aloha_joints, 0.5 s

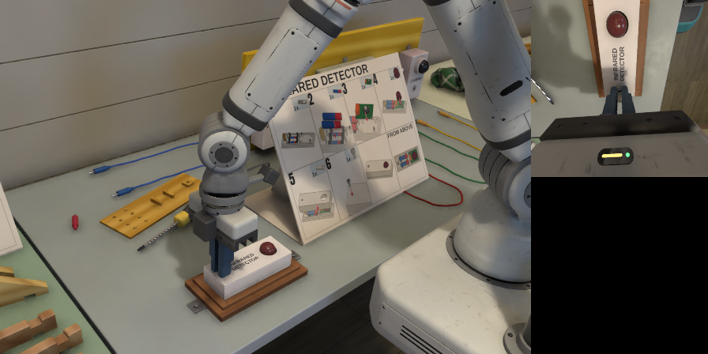R joints -51 29 120 0 31 139, 342 354 61, 0 0 -100, -100 -3 0, 7. Torso joints 502. Base. Camera -181 774 631, 62 -60 -51, -66 -74 6
[-0.896, 0.515, 2.087, 0.007, 0.540, 2.433, 0.07, 0.502, 0.000, 0.000, 0.000]

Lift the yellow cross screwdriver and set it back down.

[-0.898, 0.511, 2.087, 0.000, 0.542, 2.462, 0.20, 0.502, 0.000, 0.000, 0.000]
